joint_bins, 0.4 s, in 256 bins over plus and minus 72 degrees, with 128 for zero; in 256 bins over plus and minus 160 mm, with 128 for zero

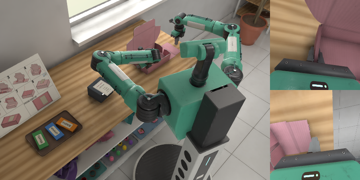R joints 94 42 -104 72 96 -82 10, 709 -353 33, -2 -1 -100, 32 -95 1, 0. L joints 91 15 -105 105 53 -89 114, 599 14 23, 56 18 -81, 32 -95 1, 9. Torso joints 542. Base. Camera -606 701 1293, 59 -33 -74, -43 -90 5

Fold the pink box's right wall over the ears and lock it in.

127 128 128 127 128 129 128 0 128 128 128 128 128 128 128 0 127 128 128 128
